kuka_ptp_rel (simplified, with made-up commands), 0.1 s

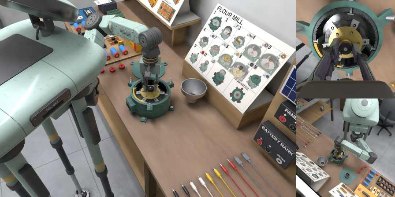R joints -33 104 59 134 58 101 49, 453 -181 916, 0 0 -100, 39 -92 0, 30. Torso joints 553. Base. Camera -224 -598 1651, 59 38 -71, 53 -85 0

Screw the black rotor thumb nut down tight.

PTP_REL {A1 0.00, A2 -0.12, A3 0.08, A4 0.09, A5 0.12, A6 -0.05, A7 12.87}
GRIP(0.4)
